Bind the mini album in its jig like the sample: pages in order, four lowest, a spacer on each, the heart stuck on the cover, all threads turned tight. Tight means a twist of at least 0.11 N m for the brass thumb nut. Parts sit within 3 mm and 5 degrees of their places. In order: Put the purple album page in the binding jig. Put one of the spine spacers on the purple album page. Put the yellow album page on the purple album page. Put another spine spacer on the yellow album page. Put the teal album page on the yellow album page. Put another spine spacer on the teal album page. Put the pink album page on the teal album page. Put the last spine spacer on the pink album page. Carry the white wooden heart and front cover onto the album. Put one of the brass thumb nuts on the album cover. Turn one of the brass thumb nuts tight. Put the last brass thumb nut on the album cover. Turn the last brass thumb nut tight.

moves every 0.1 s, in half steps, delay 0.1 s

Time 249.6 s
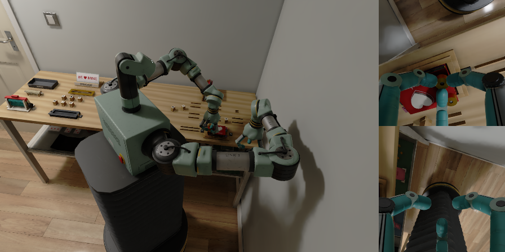C544 R581708430500600500466500406036t500474633i523513633m478513633e579645359 L542740488501600500400501501017t500517632i513491632m486492632e489645520

Lt500502500
hold
L497496500500500500500
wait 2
L497496500500452500500i501500500
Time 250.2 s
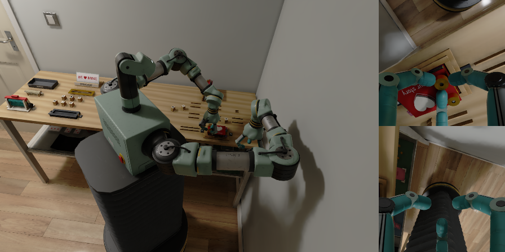C544 R581708430500600500466500406036t500474633i523513633m478513633e579645359 L542740488500600500400500509023t500520632i516490632m483490632e489645520

L499496498500404500500
L497498500500364500500
L498498501500352500500
L497498502500350500500
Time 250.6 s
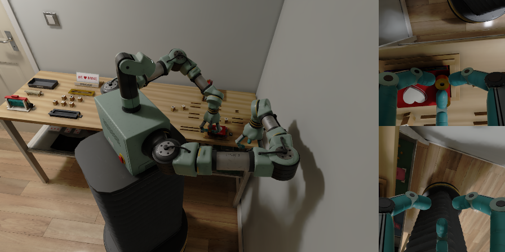C544 R581708430500600500466500406036t500474633i523513633m478513633e579645359 L542740488500600500414500449023t500520632i517490632m483490632e489647520

L498498501500350500500
L497498500500350500500
L497498500500350500500
L497496500502350499500
